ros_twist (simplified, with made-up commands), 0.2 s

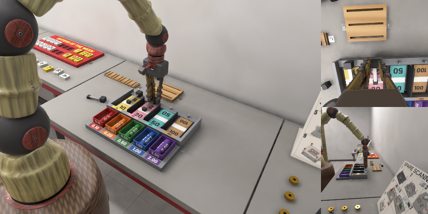R 521 224 46, 1 1 -100, 42 -91 0, 23. Base. Camera 92 -507 630, 43 68 -60, 86 -51 4

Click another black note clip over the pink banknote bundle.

twist: {linear: {x: -0.004, y: -0.002, z: -0.003}, angular: {x: 0.00, y: 0.01, z: -0.04}}
gripper: {position: 0.033}
cmd_vel: {linear: {x: 0.000, y: 0.000}, angular: {z: 0.00}}
